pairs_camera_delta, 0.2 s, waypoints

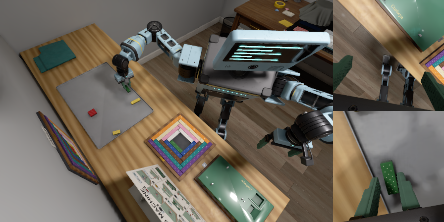R -267 -169 1161, -2 54 84, -81 48 -32, 28. L 434 155 688, -3 53 85, -96 -24 12, 110. Base. Camera 948, 3 -53 -85

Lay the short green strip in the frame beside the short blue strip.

R: position x=-8 y=-5 z=+10 rotation rx=+0.0 ry=-0.2 rz=+0.7 | L: position x=+0 y=+0 z=+0 | base forward=+0 left=+0 turn_left=+0.0
